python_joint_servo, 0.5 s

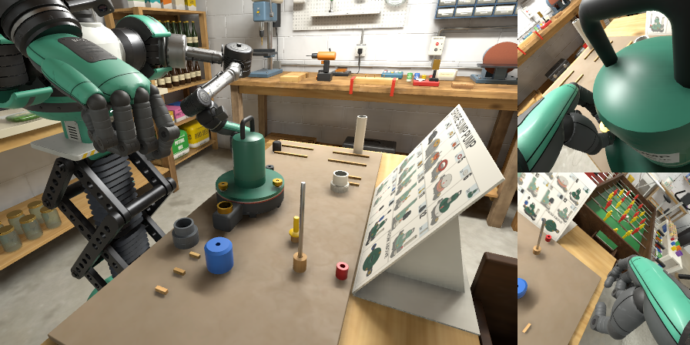R joints 86 73 -63 100 78 -75 22, 536 -360 1123, 0 1 -100, 100 7 0, 14, tips 18 26 107, 17 68 108, 7 43 74, -10 41 66, -22 39 60. L joints 86 32 -103 117 45 -109 146, 436 113 912, 17 0 -98, -52 -85 -9, 16, tips 14 -29 125, 24 -60 126, 6 -61 125, -10 -40 65, -21 -39 59. Torso joints 291. Base. Camera 793 -582 1254, -38 82 -43, 91 41 -3
right.servo_j([1.503, 1.279, -1.092, 1.745, 1.357, -1.309, 0.379])
right.gripper.move(0.014)
right.move_thumb(0.018, 0.026, 0.107)
right.move_index(0.017, 0.068, 0.108)
right.move_middle(0.007, 0.043, 0.074)
right.move_ring(-0.010, 0.041, 0.066)
right.move_little(-0.022, 0.039, 0.060)
left.servo_j([1.500, 0.562, -1.789, 2.048, 0.790, -1.904, 2.552])
left.gripper.move(0.016)
left.move_thumb(0.014, -0.029, 0.125)
left.move_index(0.024, -0.060, 0.126)
left.move_middle(0.006, -0.061, 0.125)
left.move_ring(-0.010, -0.040, 0.065)
left.move_little(-0.021, -0.039, 0.059)
torso.move(0.291)
base.move(0.000, 0.000, 0.000)

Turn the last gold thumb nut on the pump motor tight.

right.servo_j([1.502, 1.280, -1.092, 1.742, 1.358, -1.308, 0.377])
right.move_index(0.018, 0.067, 0.108)
right.move_ring(-0.010, 0.040, 0.066)
left.servo_j([1.698, 1.005, -2.028, 2.273, 0.527, -0.989, 1.652])
left.gripper.move(0.001)
left.move_thumb(0.015, -0.033, 0.124)
left.move_index(0.023, -0.057, 0.125)
left.move_middle(0.006, -0.058, 0.124)
left.move_ring(-0.010, -0.040, 0.064)
left.move_little(-0.021, -0.039, 0.058)
